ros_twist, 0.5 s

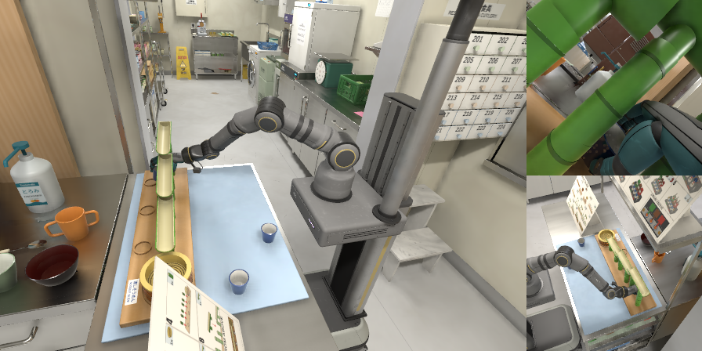R 660 -247 71, 57 -7 -82, 81 -11 57, 42, tips 14 10 105, 18 65 105, 4 64 105. Base. Camera 534 706 651, -25 -81 -54, -97 25 6

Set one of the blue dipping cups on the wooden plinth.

twist: {linear: {x: 0.033, y: 0.000, z: -0.017}, angular: {x: 0.02, y: 0.15, z: 0.00}}
gripper: {position: 0.027}
thumb: {thumb_x: 0.000, thumb_y: 0.000, thumb_z: 0.000}
index: {index_x: 0.000, index_y: 0.000, index_z: 0.000}
middle: {middle_x: 0.000, middle_y: 0.000, middle_z: 0.000}
cmd_vel: {linear: {x: 0.000, y: 0.000}, angular: {z: 0.000}}
